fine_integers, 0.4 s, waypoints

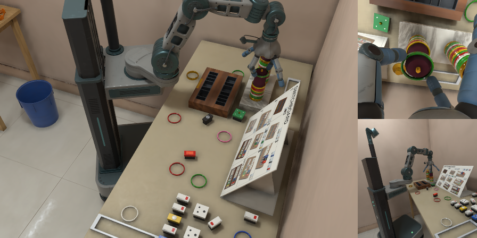R 561 -196 192, 0 0 -100, 90 43 0, 57, tips 0 -38 157, 114 0 146, 0 38 157, -114 0 146. Base. Camera 83 -1279 1134, 8 67 -74, 99 -12 0
56105,-19569,19177,-16713,-26567,24,5684,0,-3788,15677,11404,0,14628,0,3797,15709,-11384,0,14589,0,0,0

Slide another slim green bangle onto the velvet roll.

56155,-19432,14165,-16691,-26587,9,4194,0,-3612,15641,11408,0,14624,0,3462,15608,-11356,0,14609,0,0,-1
